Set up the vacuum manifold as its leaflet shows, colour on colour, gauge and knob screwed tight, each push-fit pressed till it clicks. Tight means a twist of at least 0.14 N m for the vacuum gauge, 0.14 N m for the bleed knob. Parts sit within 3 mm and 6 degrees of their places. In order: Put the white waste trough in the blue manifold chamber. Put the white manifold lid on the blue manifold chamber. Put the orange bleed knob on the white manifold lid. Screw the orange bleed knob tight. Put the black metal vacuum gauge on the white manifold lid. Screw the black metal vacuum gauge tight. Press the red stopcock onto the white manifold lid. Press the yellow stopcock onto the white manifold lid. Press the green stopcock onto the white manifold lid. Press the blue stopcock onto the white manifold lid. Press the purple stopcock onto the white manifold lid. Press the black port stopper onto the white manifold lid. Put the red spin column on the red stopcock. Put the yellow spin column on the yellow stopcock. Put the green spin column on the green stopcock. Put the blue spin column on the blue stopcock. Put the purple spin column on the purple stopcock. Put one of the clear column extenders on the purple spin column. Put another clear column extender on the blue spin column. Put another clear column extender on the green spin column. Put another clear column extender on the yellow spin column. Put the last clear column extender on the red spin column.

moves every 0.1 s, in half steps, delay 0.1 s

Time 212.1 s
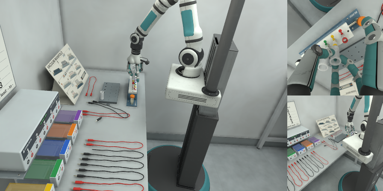C533 R499669577498600501400498499015t500486644i589471645m509513645r491513646l411471645e554527546

hold
R504520499t500524483m486480485r514480484
R504508499t500509496m495493496r505492496
R504496499t500499500m500500501r500499500
R502496501r500501500
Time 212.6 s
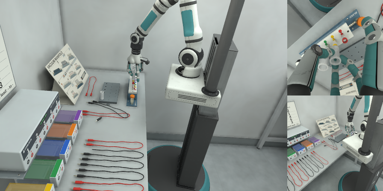C533 R499668577498600501400499499018t500484645i589471645m510514646r490514646l411471645e555526546

R502498501t500500499m500500499
R502496501m500500499r500501499
R502494501t500498499i502499499m502503499r498502499l498500499
R502484501t500494500i509497496m504505500r496505500l491497496
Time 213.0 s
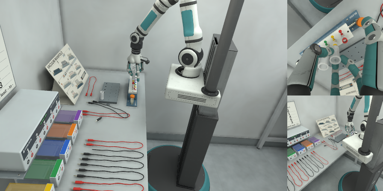C533 R499668577499600501400499499021t500482645i589471645m511516646r489516646l411471645e556526545

R500470500t500491501i516495491m504506500r496505500l484495491
R495452496t500494502i513496492m503504501r497504501l487496492
R483442493i513496491l488496491
R454470478t500500501i510497492l490497492
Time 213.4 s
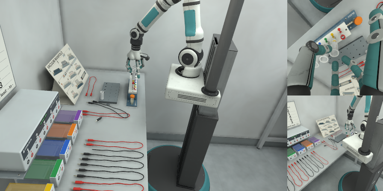C533 R497658576499600501400499499035t500474646i605466636m515521646r486520646l396466636e562524542

R427508465
R414538459i503499497l495498496
R415552462i504499496
R420558461i503499498
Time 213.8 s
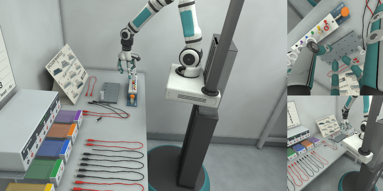C533 R480665568500600501400500499035t500475647i609465632m515521647r485520646l387463629e547529544

R422560462
R422560462498500499500i503499497
R419558463i502499498
R421560464
